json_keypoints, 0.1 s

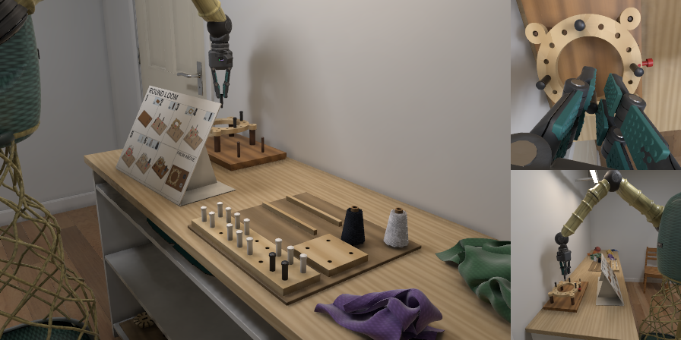R 810 30 221, -1 0 -100, -90 44 0, 13. Base. Camera -97 -1460 521, 55 77 -33, 81 -58 -1
{"arm": {"points": [810.6, 30.6, 340.9, 824.6, 23.0, 220.9, 795.1, 37.5, 221.0]}, "base": [0.0, 0.0, 0.000]}

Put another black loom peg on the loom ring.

{"arm": {"points": [814.6, 80.7, 334.7, 826.9, 75.9, 214.6, 801.9, 86.4, 214.7]}, "base": [0.0, 0.1, 0.000]}
